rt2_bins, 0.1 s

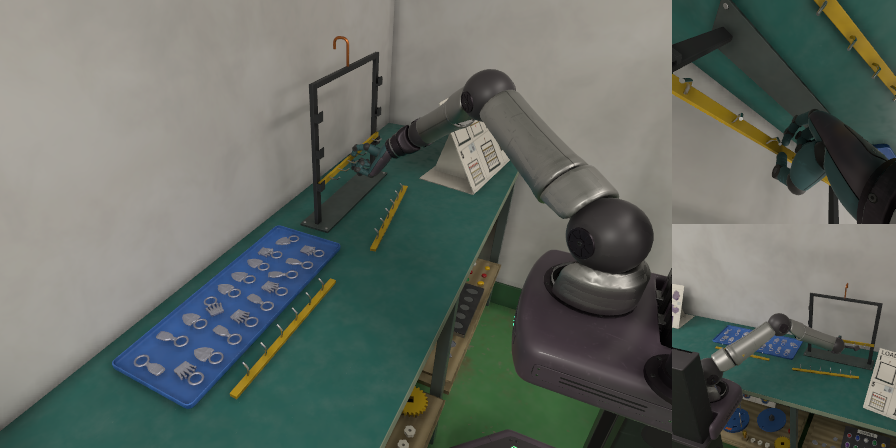R 710 -421 917, 99 14 2, 1 5 -100, 4, tips 19 33 107, 20 59 108, 7 45 63, -10 43 55, -22 42 51. Base. Camera 147 719 1496, 40 -74 -54, -89 -46 -1

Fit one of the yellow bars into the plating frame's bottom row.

0 129 129 127 128 128 128 255 128 128 128 128 128 128 128 128 128 128 128 128 128 128 128 128 128 128
